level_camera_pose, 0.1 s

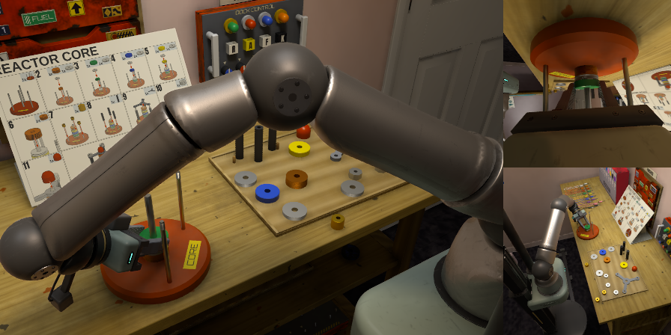R -163 555 582, 45 57 69, -84 0 55, 45. Base. Camera 1479, 1 58 82, 100 -1 0
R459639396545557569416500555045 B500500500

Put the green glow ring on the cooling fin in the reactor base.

R459639396545557569416500555062
